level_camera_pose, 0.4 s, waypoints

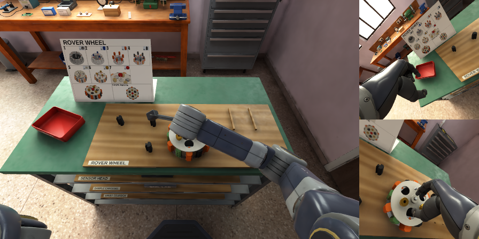R 30 513 345, 0 100 0, 24 0 97, 37, tips 15 21 124, 24 73 125, 6 73 125, -10 40 66, -22 40 59. L -498 335 250, 0 100 0, 0 0 -100, 25, tips 15 -19 125, 15 -75 126, 6 -44 75, -10 -40 66, -21 -39 59. Base. Head 0 52. Camera 637, 0 79 61, 100 0 0
R507628336500600500524500597037t500500500i500500500m500500500r500500500l500500500 L375584313500600500500500400025t500500500i500500500m500500500r500500500l500500500 B500500500 E500500

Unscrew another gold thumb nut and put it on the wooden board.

R500628336500600500549500587037t500501500i500499500m500499500 L376584313500600500500500400025
